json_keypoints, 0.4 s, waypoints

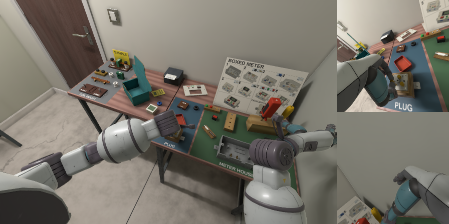R 538 -396 275, 86 -30 -41, -21 -95 24, 119, tips 21 -14 152, 30 130 154, 6 130 155. L 553 112 58, 2 -1 -100, -95 -31 -1, 0, tips 24 -44 133, 28 -71 135, 9 -55 79. Camera 103 18 726, 64 15 -75, 22 -97 0
{"right": {"points": [434.5, -360.4, 324.2, 552.7, -330.2, 258.2, 523.2, -461.9, 291.6], "thumb": [21.3, -13.5, 151.9], "index": [30.0, 129.6, 153.6], "middle": [5.7, 130.2, 154.5]}, "left": {"points": [551.2, 113.7, 178.1, 543.8, 109.3, 58.0, 562.8, 115.6, 58.2], "thumb": [24.4, -43.8, 132.7], "index": [27.5, -71.2, 135.2], "middle": [8.9, -55.4, 78.7]}}

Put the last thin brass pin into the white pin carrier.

{"right": {"points": [434.5, -360.4, 323.9, 552.7, -330.3, 257.8, 523.2, -461.9, 291.3]}, "left": {"points": [550.4, 113.4, 161.1, 543.0, 109.0, 41.0, 562.0, 115.3, 41.2], "thumb": [25.5, -49.6, 130.5], "index": [28.4, -65.5, 132.7], "middle": [8.9, -55.4, 78.6]}}
